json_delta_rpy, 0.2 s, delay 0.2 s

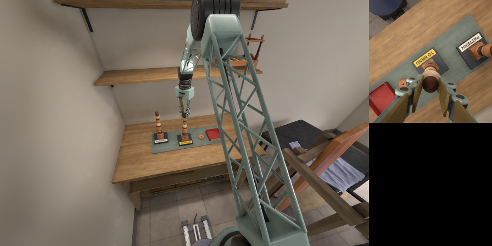R 909 -3 325, 0 0 -100, 70 71 0, 33. Base. Camera 64 191 934, 76 -17 -63, -22 -98 0

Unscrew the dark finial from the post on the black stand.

{"arm": {"rotation": {"roll": 0.0, "pitch": 0.0, "yaw": 12.3}, "grip": 0.16}}
